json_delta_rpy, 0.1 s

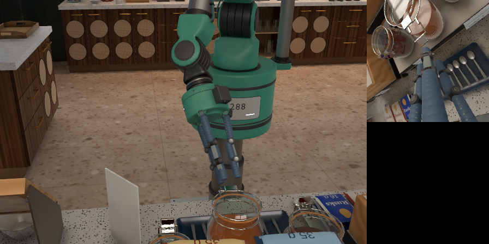R 771 -202 1126, 70 17 -70, 10 -98 -14, 30. Camera 1469 -381 1576, -90 11 -41, 12 99 0

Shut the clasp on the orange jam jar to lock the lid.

{"arm": {"position": {"x": 4.0, "y": -0.2, "z": -6.9}}}
